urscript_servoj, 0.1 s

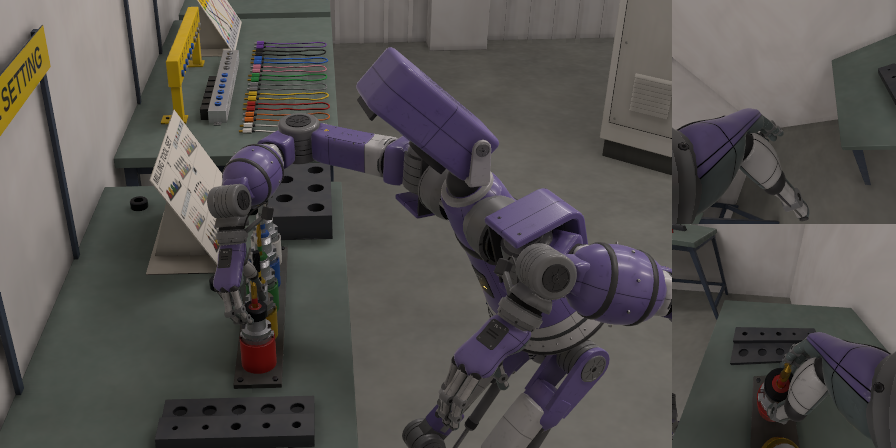R joints 122 58 -96 102 108 -59 5, 488 -156 155, -36 14 -92, 73 66 -19, 54, tips 15 13 124, 24 81 126, 6 81 125, -10 41 63. L joints 103 117 -47 128 98 -74 27, 335 429 323, 0 0 -100, -99 -17 0, 96, tips 15 12 123, 21 -106 124, 4 -106 125, -13 -107 122. Torso joints 385. Base. Camera 923 1281 1217, -34 -79 -50, -91 40 -1
servoj([2.1262, 1.0121, -1.6720, 1.7854, 1.8773, -1.0220, 0.0914]) # right
rq_move(112) # right
set_thumb([0.015, 0.013, 0.124]) # right
set_index([0.024, 0.081, 0.126]) # right
set_middle([0.006, 0.081, 0.125]) # right
set_ring([-0.010, 0.041, 0.063]) # right
servoj([1.8047, 2.0479, -0.8206, 2.2294, 1.7051, -1.2836, 0.4644]) # left
rq_move(0) # left
set_thumb([0.015, 0.012, 0.123]) # left
set_index([0.021, -0.106, 0.124]) # left
set_middle([0.004, -0.106, 0.125]) # left
set_ring([-0.013, -0.107, 0.122]) # left
set_torso([0.385])
set_base([0.000, 0.000, 0.0000])

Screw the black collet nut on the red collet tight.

servoj([2.0917, 0.8689, -1.6287, 1.5659, 2.0773, -1.2487, -0.4503]) # right
rq_move(113) # right
set_index([0.024, 0.082, 0.126]) # right
set_ring([-0.010, 0.040, 0.066]) # right
servoj([1.8046, 2.0476, -0.8213, 2.2284, 1.7056, -1.2834, 0.4634]) # left
